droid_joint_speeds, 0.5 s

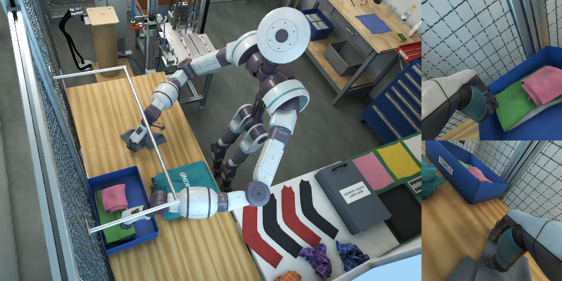R joints 40 33 -51 95 30 -57 26, 689 -91 23, 3 1 -100, 92 38 3, 38, tips 21 29 153, 30 87 155, 6 87 154. L joints 65 47 -61 72 52 -47 25, 868 399 160, 9 0 -100, -100 2 -9, 0, tips 19 -60 147, 33 -60 154, 5 -62 154. Torso joints 568. Base. Camera 949 876 1669, -36 -44 -82, -90 39 19

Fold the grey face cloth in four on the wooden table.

[0.01, -0.01, 0.00, -0.02, 0.01, 0.00, -0.01, 0.81, -0.002, 0.013, 0.000, 0.000, -0.018, 0.000, 0.000, -0.018, -0.001, 0.00, 0.00, 0.00, 0.00, 0.00, 0.00, 0.00, 1.00, -0.005, 0.002, -0.002, 0.004, -0.005, 0.001, -0.002, -0.002, 0.001, 0.000, 0.000, 0.000, 0.000]
